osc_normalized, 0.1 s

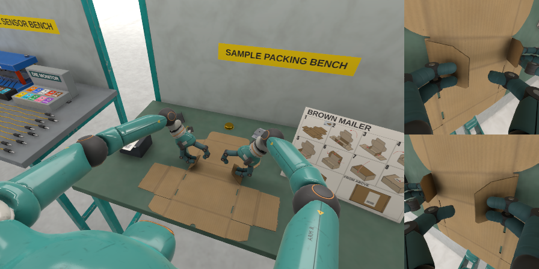R 613 -76 59, 0 55 -83, -1 -83 -55, 45, tips 0 -33 130, 12 30 131, -12 29 131. L 611 60 58, 0 -56 -83, -1 -83 56, 45, tips 0 33 130, 12 -29 130, -12 -29 131. Base. Camera 14 -173 752, 71 26 -65, 34 -94 -1

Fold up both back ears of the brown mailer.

[0.000, 0.006, -0.060, 0.009, 0.002, 0.000, 0.24, 0.000, 0.000, 0.000, 0.000, 0.000, 0.000, 0.000, 0.006, -0.001, 0.002, -0.009, -0.060, -0.010, 0.001, 0.000, 0.23, 0.000, 0.000, 0.000, 0.000, 0.000, 0.000, 0.000, 0.000, 0.000, 0.000, 0.000, 0.000]
